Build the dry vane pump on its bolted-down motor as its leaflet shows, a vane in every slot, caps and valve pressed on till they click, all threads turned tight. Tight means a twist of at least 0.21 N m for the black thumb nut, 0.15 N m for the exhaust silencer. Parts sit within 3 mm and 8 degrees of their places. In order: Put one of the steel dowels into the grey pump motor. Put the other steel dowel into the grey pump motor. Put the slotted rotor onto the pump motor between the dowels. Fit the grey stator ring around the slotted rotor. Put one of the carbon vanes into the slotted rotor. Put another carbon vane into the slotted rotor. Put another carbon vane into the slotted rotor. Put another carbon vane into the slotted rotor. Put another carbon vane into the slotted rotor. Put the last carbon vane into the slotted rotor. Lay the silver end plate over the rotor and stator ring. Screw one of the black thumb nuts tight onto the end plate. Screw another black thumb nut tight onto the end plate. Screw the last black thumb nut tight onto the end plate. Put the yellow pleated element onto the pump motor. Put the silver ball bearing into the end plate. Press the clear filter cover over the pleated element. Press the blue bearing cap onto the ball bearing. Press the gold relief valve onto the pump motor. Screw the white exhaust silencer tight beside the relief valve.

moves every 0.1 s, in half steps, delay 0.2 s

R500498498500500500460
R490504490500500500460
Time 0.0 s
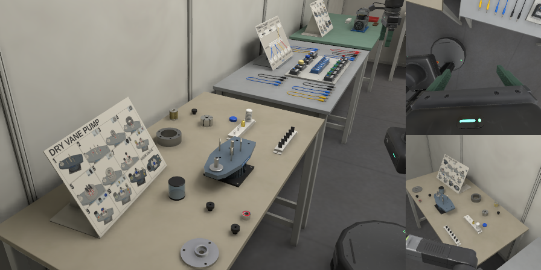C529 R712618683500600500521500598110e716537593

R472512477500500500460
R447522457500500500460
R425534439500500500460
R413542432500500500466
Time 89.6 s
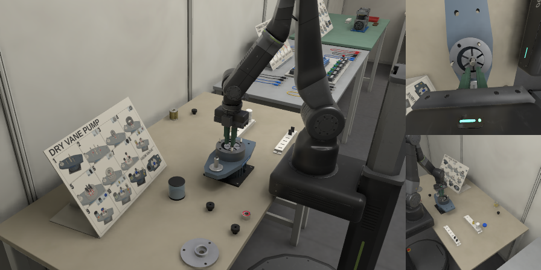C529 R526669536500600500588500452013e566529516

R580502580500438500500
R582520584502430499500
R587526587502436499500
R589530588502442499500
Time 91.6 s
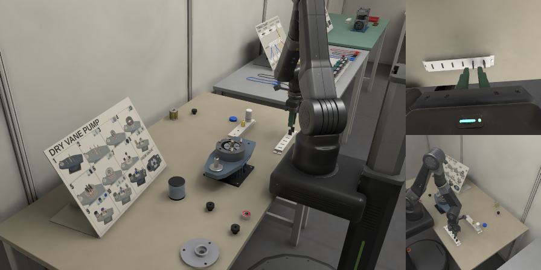C529 R596689607500600500550500587020e585545574

hold
hold
R499500496
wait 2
R499514498
R499528498
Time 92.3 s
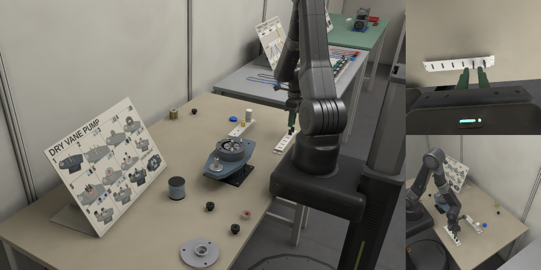C529 R596689607500600500550500587020e585545574

R499530498
R499524498
R499514498
hold
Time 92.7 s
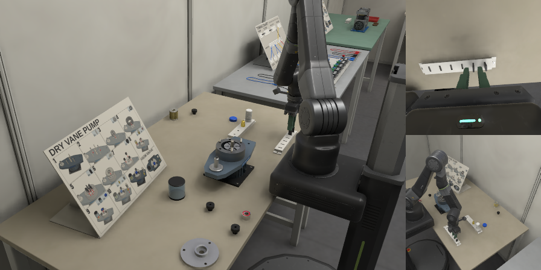C529 R596695607500600500550500587020e584549580

hold
R499498498500500500480
hold
hold
hold
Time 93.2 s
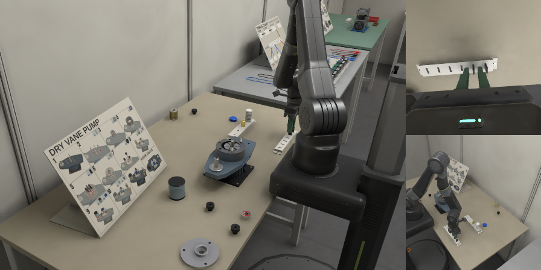C529 R596696607500600500550500587020e584549581

hold
hold
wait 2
R494478494
R479458488500502500500
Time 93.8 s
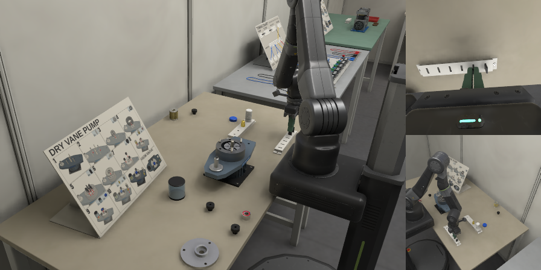C529 R596696607500600500550500587003e584549581

R440452474500508500500
R405454458500514500500
R390454451500514500500
R389452447500514500500
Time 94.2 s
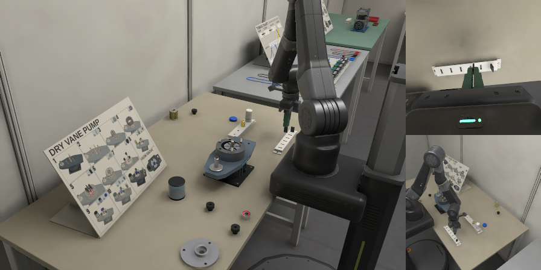C529 R584687601500600500555500583003e577542568

R395452441499516503500
R399452433499518503500
R405450425498518501500
R411450418498516501500
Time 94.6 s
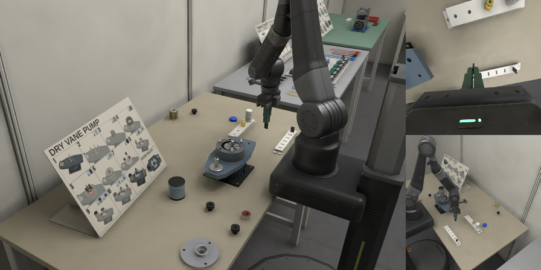C529 R560676589501600500565499576003e569534548

R421450411499516503500
R427450404499518503500
R438448399499518503500
R445446394498518501500
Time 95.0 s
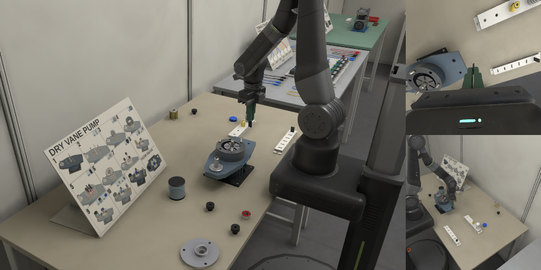C529 R542665569501600501574499567003e572529529

R454448391498518501500
R463456392498518501500
R474482405498518501500
R480514424498514501500
